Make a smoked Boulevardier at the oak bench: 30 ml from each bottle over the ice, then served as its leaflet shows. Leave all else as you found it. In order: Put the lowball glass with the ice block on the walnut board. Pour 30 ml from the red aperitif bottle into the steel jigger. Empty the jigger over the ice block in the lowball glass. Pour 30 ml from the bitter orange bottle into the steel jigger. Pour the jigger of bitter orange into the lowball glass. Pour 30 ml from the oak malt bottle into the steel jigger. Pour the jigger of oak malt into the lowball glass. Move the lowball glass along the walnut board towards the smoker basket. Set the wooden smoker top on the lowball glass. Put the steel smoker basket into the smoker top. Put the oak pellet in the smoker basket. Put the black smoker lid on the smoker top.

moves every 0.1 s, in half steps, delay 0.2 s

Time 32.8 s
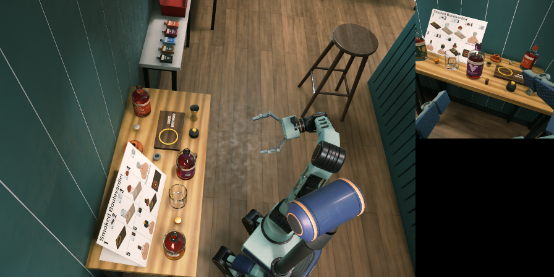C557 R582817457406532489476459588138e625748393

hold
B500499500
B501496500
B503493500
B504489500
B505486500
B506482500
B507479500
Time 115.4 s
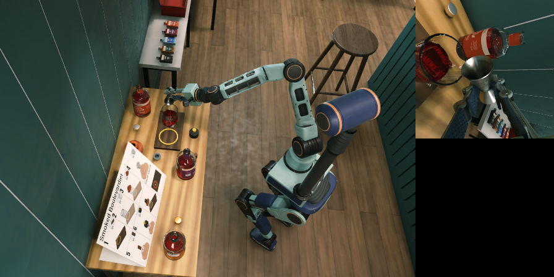C557 R482836527425553540455415527026e614766510

R522494489453534526500
R527500491475518514500
R536504491481514511500
R544508489478516513500
R547510488475518514500
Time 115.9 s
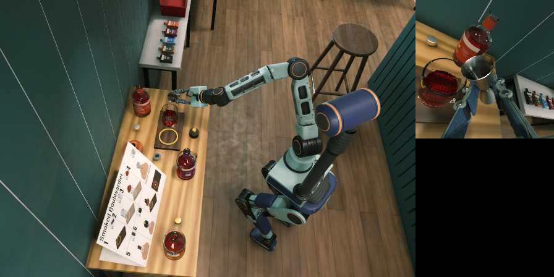C557 R489835524425553540490431572026e620768515

R546514490473518513500e534504517
R544518489473520513500
R541522490473520513500
R536526491473518513500
R532530494473518513500
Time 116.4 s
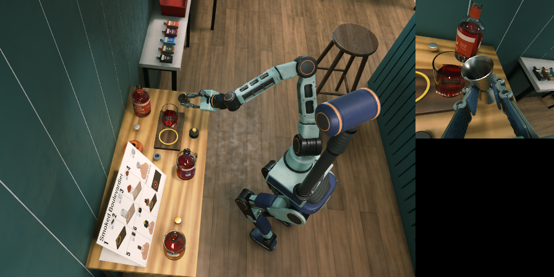C557 R501839521425552541513451586026e629768519

R530532493472520515500
R528536494472520515500
R522540496473520513500e500544540
R518544496473518513500
R514542494476516512500
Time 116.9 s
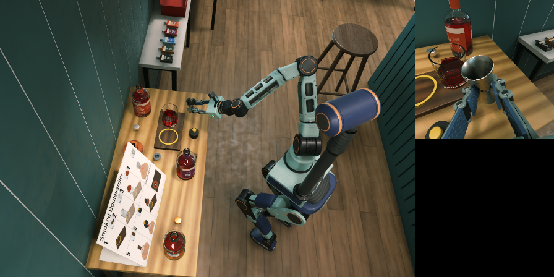C557 R510848519425552540534478592026e633775526

R511538496481514511500
R505532498488510505500
R502528501492506503500
R501524498
R500522500
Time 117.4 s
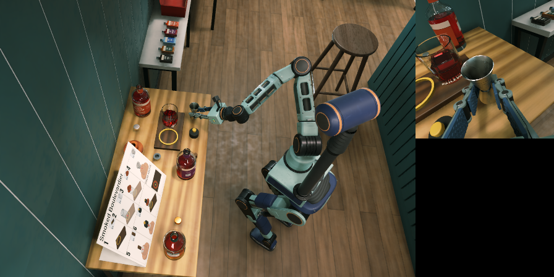C557 R513858518425553540547499588026e631786535

R500514500
hold
hold
R502502501500500500540
R502502501500500500540
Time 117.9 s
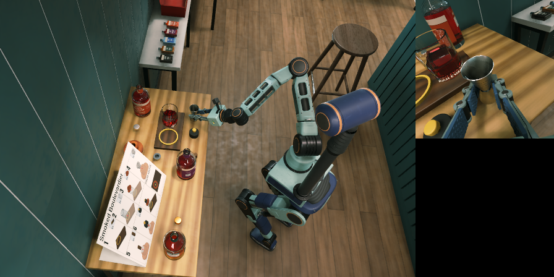C557 R513862518425553540547500588026e629789537

R500500500500500500540
R498498499500500500533
hold
hold
hold
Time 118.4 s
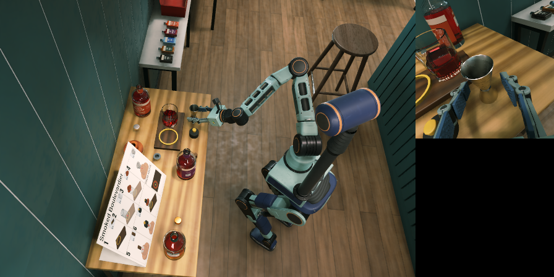C557 R513862518425553540547500588072e630790537

hold
hold
hold
R511482496
R521464490
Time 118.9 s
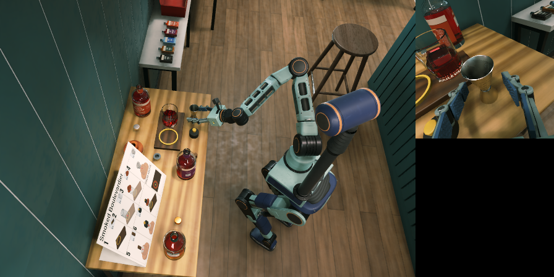C557 R513862518425553540547500588072e630789537

R529448483
R532440481e546458476
R537432472501496498500e558456474
R540432457499490497540
R534440434499486497540
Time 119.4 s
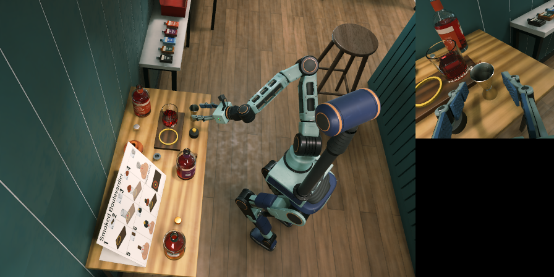C557 R518851515425553540547500588072e637781533

R525452412500482496540
R511464398500480496540
R502474394499480497500
R497480391499482497500
R495484390500482496500
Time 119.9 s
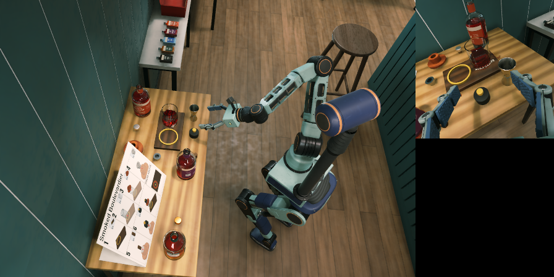C557 R526836492422555528533499594111e648772524

R492486388500482496500
R490490392499482497500
R490492392499482497500e448480465
R489490389499482497500
R490490392499482497500
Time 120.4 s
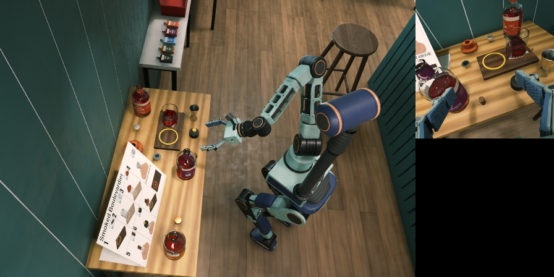C557 R525832465420558517519498598118e636764515

R491490390499482497500
R491490390499482497500
R490492392499482497500
R489492389499480497500
R490490392500482496500
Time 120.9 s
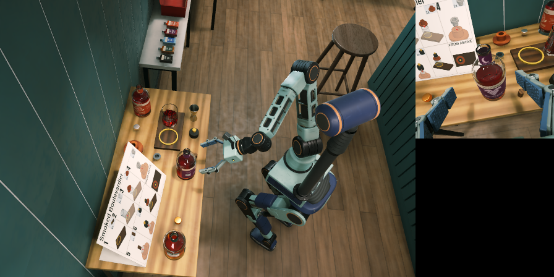C557 R521829431420560502501497600118e623757500

R492490393500482496500
R491490390499482497500e459498448
R491490390499482497500
R490492392497482496500
R488490391497482496500
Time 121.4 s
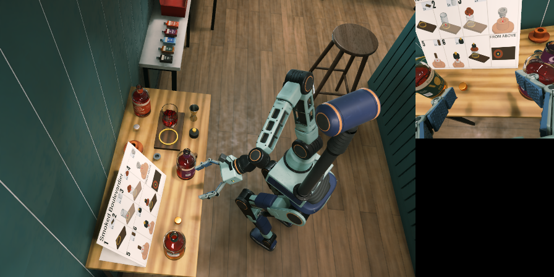C557 R519827401423563490484497599118e613753482

R485494392499482497500
R485496389499480497500e428534457
R482498390499480497500e427542454
R477504399499482497500e434544453
R474510410498484499500
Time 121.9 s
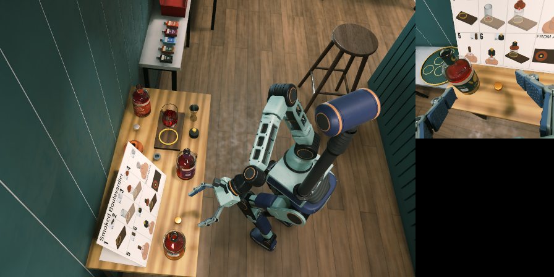C557 R515825370428566477468498595118e597759468

R472514436498486499500
R475514460498490499500
R484508483
R496502496497498501500
R499500502
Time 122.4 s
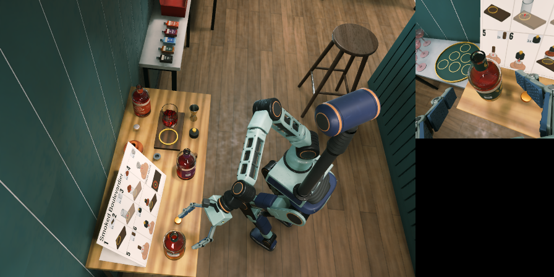C557 R508828352433567469457499590118e583769457

hold
hold
hold
R492514498
R483528494
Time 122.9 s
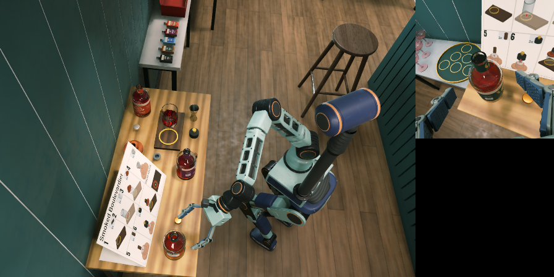C557 R508828352433567468457500590118e582770457

R476540490
R475544487
R475546487
R474544489
R477544488
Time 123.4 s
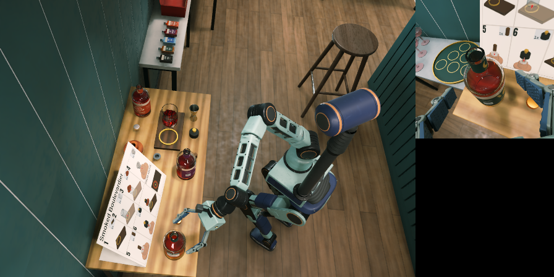C557 R502837350433567468457500590118e578774454

R477544488
R480536490
R485528495
R491516495
hold
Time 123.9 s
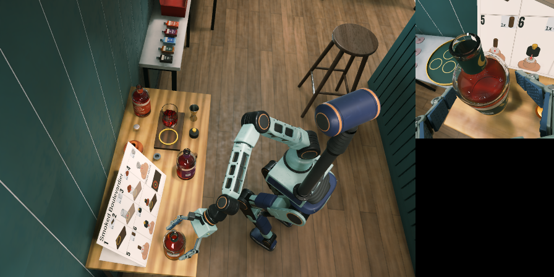C557 R496849347433567468457500590118e573781450

hold
R502498501500500500460
R500498500500500500460
R500500500500500500460
R500500500500500500460
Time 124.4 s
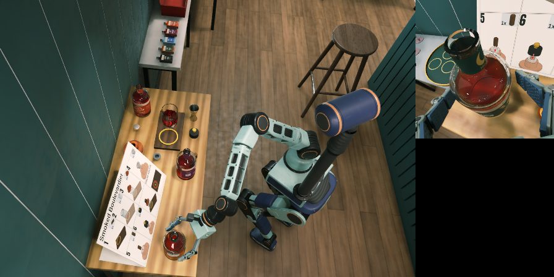C557 R496850347433567468457500590116e572782449

R500500500500500500460
R500500500500500500460
R500500500500500500490
R500500500500500500490
R500500500500500500490
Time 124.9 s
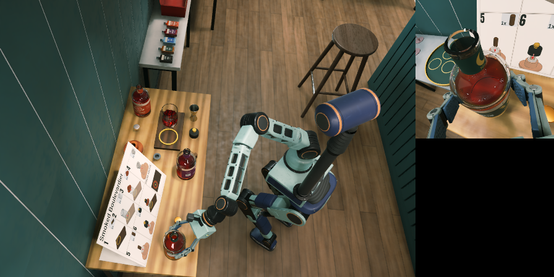C557 R495850347433567468457500590088e572782449

hold
hold
hold
hold
R500494500
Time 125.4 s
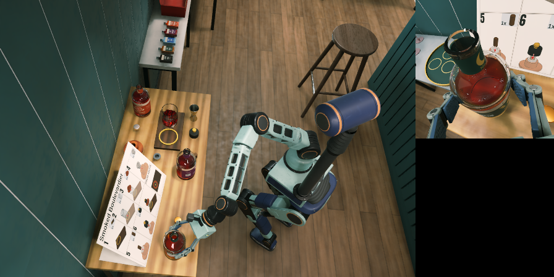C557 R495850347433567468457500590088e572782449

R501486503
R503472508502500501500
R509456518504500502500e511482514
R519450537508502502500
R528448559510504503500
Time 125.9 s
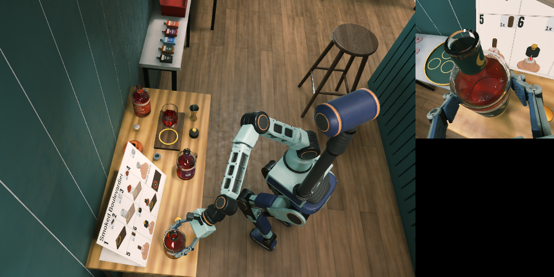C557 R496847348433567469457499590088e572781449

R539452578512504504500
R546462591514504503500
R549474597517504502500
R550476600517506502500e561450551
R553478603516506504500
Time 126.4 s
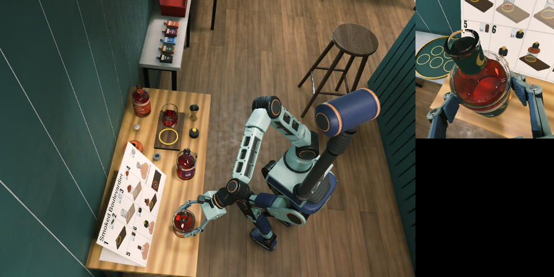C557 R505837367431569478459488590088e582769460

R551482602516504504500
R551482602517504502500
R551482602517506502500e584464538
R551484602517506502500
R551486602517506502500
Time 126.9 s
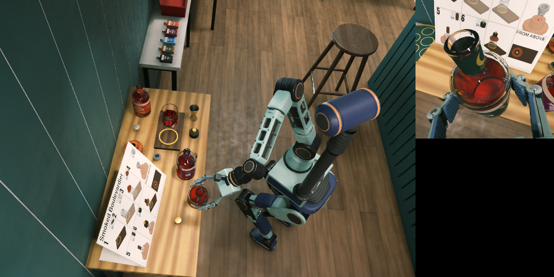C557 R519833394430570491463474589088e603756473

R549484603517506502500
R544484603517504502500
R538484607515504501500
R532482608515506501500
R526480612517506502500
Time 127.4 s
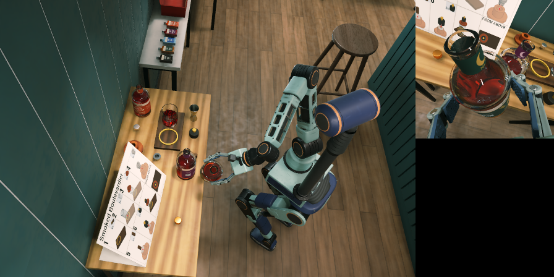C557 R533829422428569505467460585088e621753490

R520480611517504502500
R512480614517506502500
R504480612517506502500
R498480611517504502500
R493478611516504504500
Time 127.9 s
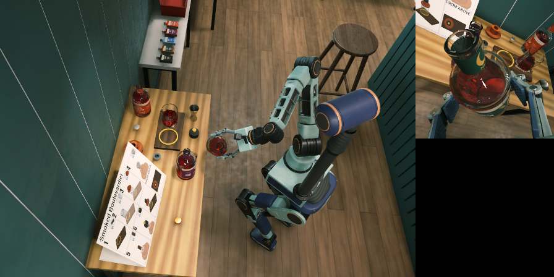C557 R538826449428567517471449581088e630763513

R487478610516506504500
R481478607516506504500
R477480607517504502500
R476482609517504502500
R474486608516506504500
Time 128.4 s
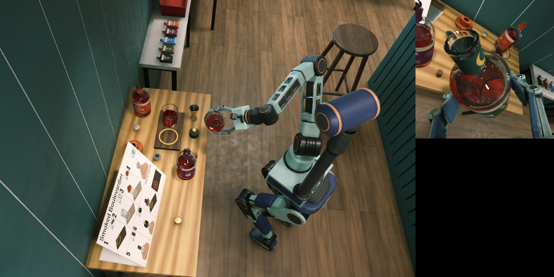C557 R534821482428562530475435572088e642773526

R473492605516506504500
R470502604519504503500
R469512605519504503500e504518513
R468524598518506505500e494520517
R466538593519506503500e486520515
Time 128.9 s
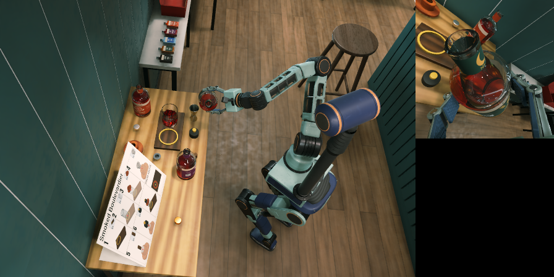C557 R526822513428555543479424562088e649778530

R467550582519504503500e477522515
R471556575517504502500e470528519
R473558562514504503500
R476554548513504502500
R481544533511502501500
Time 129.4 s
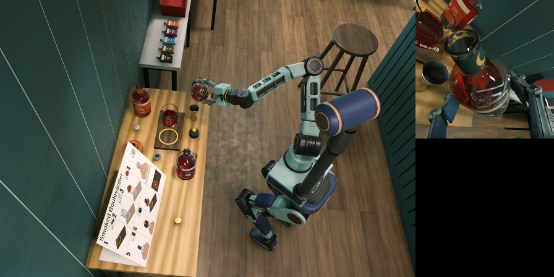C557 R518836537430546554483415550088e645786536

R487530520508502502500
R492518512506502501500
R495508506
hold
hold
